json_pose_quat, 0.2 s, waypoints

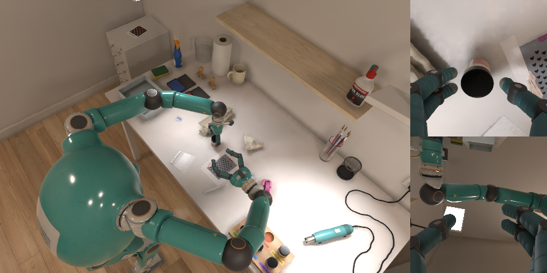R 469 -191 263, 0 100 0, -98 0 -18, 59, tips 0 -39 145, 12 38 146, -12 38 147. L 610 -5 58, 0 1 -100, -50 -87 -1, 55, tips 0 37 145, 12 -35 147, -12 -36 146. Base. Camera 7 -601 1305, 38 42 -82, 77 -64 3
{"right": {"position": [0.469, -0.191, 0.263], "rotation": [0.544, -0.543, 0.453, 0.451], "gripper": 0.059, "thumb": [0.000, -0.039, 0.145], "index": [0.012, 0.038, 0.146], "middle": [-0.012, 0.038, 0.147]}, "left": {"position": [0.610, -0.005, 0.058], "rotation": [0.005, -0.966, 0.258, 0.002], "gripper": 0.055, "thumb": [0.000, 0.037, 0.145], "index": [0.012, -0.035, 0.147], "middle": [-0.012, -0.036, 0.146]}, "base": [0.000, 0.000, 0.000]}

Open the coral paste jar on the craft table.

{"right": {"gripper": 0.060}, "left": {"gripper": 0.046, "thumb": [0.000, 0.032, 0.145], "index": [0.012, -0.031, 0.147], "middle": [-0.012, -0.032, 0.146]}}
